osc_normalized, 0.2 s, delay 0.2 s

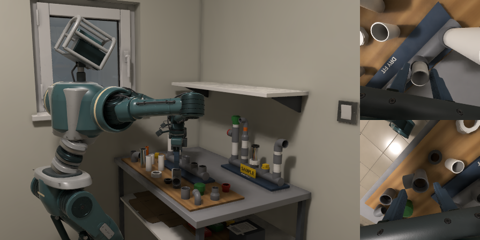R 333 -274 127, 0 0 -100, 74 67 0, 54. L 545 -68 106, 0 0 -100, 97 25 0, 41. Base. Camera -699 -1313 568, 70 69 -17, 70 -71 1

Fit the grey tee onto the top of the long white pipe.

[0.006, -0.002, -0.037, 0.000, 0.000, 0.000, 0.01, 0.000, 0.001, 0.043, 0.000, 0.000, 0.000, 0.21, 0.000, 0.000, 0.000]
